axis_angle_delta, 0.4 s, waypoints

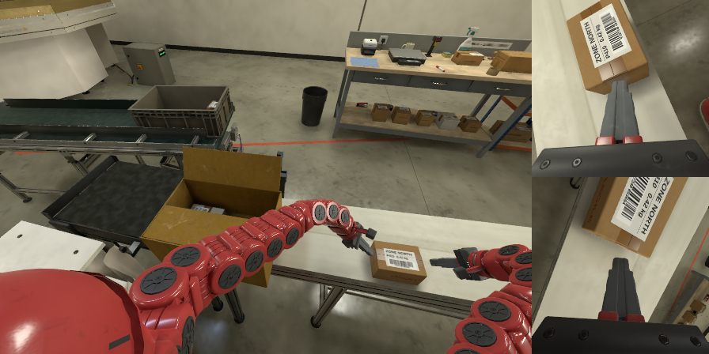R 597 -453 135, 37 23 -90, 81 39 44, 0. L 595 -251 117, 2 -68 -73, -95 21 -23, 0. Camera 163 18 844, 69 17 -71, 24 -97 0

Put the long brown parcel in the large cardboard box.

right position: 0.2 0.5 -3.7; rotation: -0.34 -0.85 0.41 0.9
left position: 0.0 -0.7 -3.4; rotation: 0.97 -0.10 0.22 1.2
